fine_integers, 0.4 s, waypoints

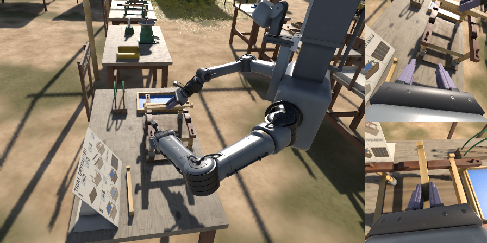R 663 -153 246, 65 30 -70, 57 -80 18, 19. L 556 183 242, 44 -59 -67, -77 -64 6, 52. Base. Camera 87 1052 1079, 30 -76 -58, -91 -41 6
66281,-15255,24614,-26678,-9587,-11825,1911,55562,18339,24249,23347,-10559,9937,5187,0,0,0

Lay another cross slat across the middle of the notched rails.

67069,-15806,22240,-27138,-9343,-11838,10,55528,18345,24240,23343,-10559,9931,5187,6,6,-4
